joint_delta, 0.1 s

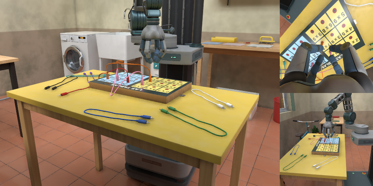R joints 43 -81 9 124 0 47 39, 427 78 149, 1 0 -100, 100 -1 1, 32, tips 0 -25 157, 25 0 157, 0 25 157, -25 0 157. Torso joints 573. Base. Camera 1471 548 349, -85 -44 -31, -46 89 -1

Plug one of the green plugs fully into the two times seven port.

R441555560391505555361501t500500500i500500500m500500500r500500500 B500500500
